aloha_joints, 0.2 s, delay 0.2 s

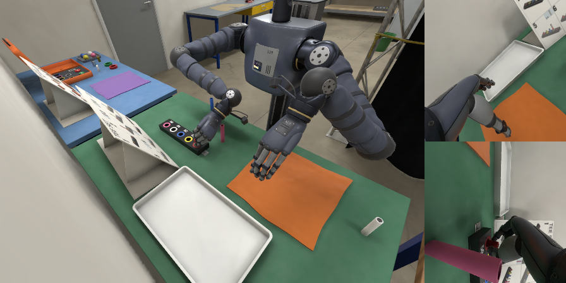R joints 88 4 -106 104 -150 92 -129, 524 39 867, 46 -53 -71, 76 65 0, 4, tips 17 33 124, 16 59 126, 7 45 62, -10 43 56, -22 42 51. L joints 32 56 -2 124 58 -103 29, 474 350 987, 0 0 -100, -100 0 0, 96, tips 15 12 123, 21 -106 124, 4 -106 125, -13 -107 122, -28 -104 102. Torso joints 617. Base. Camera 794 553 1401, -40 -61 -68, -80 60 -6
[0.559, 0.981, -0.029, 2.162, 1.007, -1.790, 0.510, 1.00, 0.015, 0.012, 0.123, 0.021, -0.106, 0.124, 0.004, -0.106, 0.125, -0.013, -0.107, 0.122, -0.028, -0.104, 0.102, 1.531, 0.075, -1.848, 1.816, -2.610, 1.607, -2.247, 0.04, 0.017, 0.033, 0.124, 0.016, 0.059, 0.126, 0.007, 0.045, 0.062, -0.010, 0.043, 0.056, -0.022, 0.042, 0.051, 0.617, 0.000, 0.000, 0.000]

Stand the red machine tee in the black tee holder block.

[0.559, 0.981, -0.028, 2.162, 1.008, -1.790, 0.511, 1.00, 0.015, 0.012, 0.123, 0.021, -0.106, 0.124, 0.004, -0.106, 0.125, -0.013, -0.107, 0.122, -0.028, -0.104, 0.102, 1.531, 0.075, -1.848, 1.816, -2.610, 1.606, -2.247, 0.05, 0.016, 0.032, 0.124, 0.016, 0.061, 0.126, 0.006, 0.045, 0.063, -0.010, 0.043, 0.056, -0.021, 0.041, 0.051, 0.617, 0.000, 0.000, 0.000]
